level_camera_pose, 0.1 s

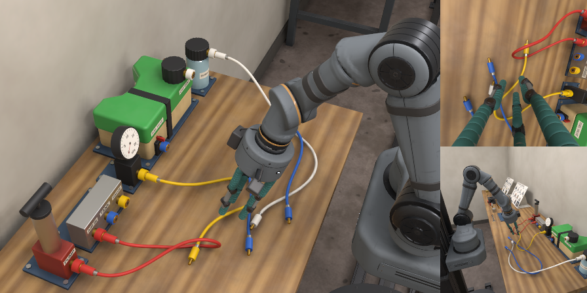R 39 915 728, -32 95 -2, -83 -29 -49, 35. Base. Camera 989, 1 71 70, 100 -1 0
R510729432468595498417471451035 B500500500

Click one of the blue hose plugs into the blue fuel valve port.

R514729429469595499425475438035
